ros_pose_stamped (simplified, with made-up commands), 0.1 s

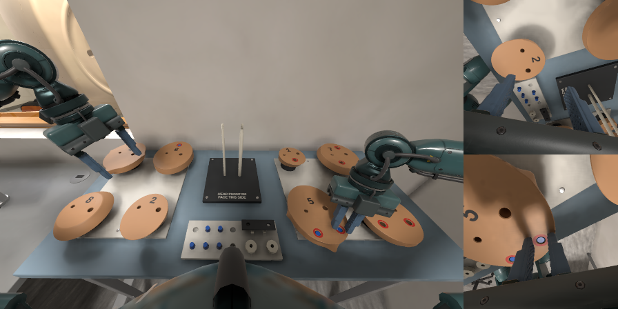R 295 -274 76, -25 9 -97, -34 -94 0, 20. L 386 264 206, 0 -26 -97, 86 -49 13, 70. Base. Head 0 40. Camera 114 0 458, 76 0 -64, 0 -100 0
right_pose: {position: {x: 0.2950, y: -0.2742, z: 0.0762}, orientation: {x: -0.976, y: 0.173, z: 0.130, w: 0.022}}
right_gripper: {position: 0.0201}
left_pose: {position: {x: 0.3856, y: 0.2635, z: 0.2064}, orientation: {x: 0.860, y: 0.493, z: -0.064, w: 0.112}}
left_gripper: {position: 0.0696}
base: {forward: 0.0000, left: 0.0000, turn_left: 0.000}
head: {pan: 0.001, tilt: 0.701}

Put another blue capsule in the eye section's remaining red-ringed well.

right_pose: {position: {x: 0.2950, y: -0.2742, z: 0.0812}, orientation: {x: -0.976, y: 0.174, z: 0.129, w: 0.022}}
right_gripper: {position: 0.0251}
left_pose: {position: {x: 0.3858, y: 0.2634, z: 0.2066}, orientation: {x: 0.861, y: 0.493, z: -0.063, w: 0.111}}
base: {forward: -0.0002, left: -0.0001, turn_left: 0.000}
